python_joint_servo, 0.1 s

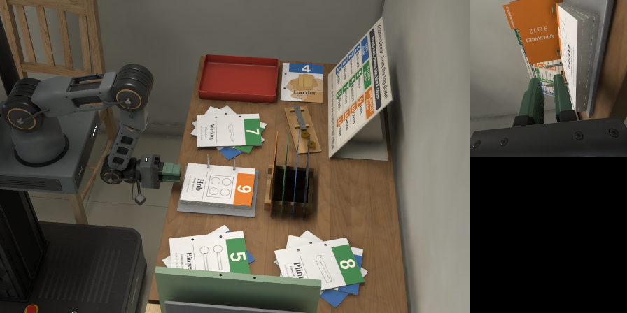R joints 1 67 136 -3 -111 -93, 453 0 65, 100 2 -3, -3 -3 -100, 16. Torso joints 521. Base. Camera 734 -1238 1464, -6 69 -73, 100 9 0
arm.servo_j([0.021, 1.166, 2.371, -0.048, -1.936, -1.620])
arm.gripper.move(0.016)
torso.move(0.521)
base.move(0.000, 0.000, 0.000)

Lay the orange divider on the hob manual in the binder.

arm.servo_j([0.163, 1.099, 2.338, -0.332, -1.925, -1.827])
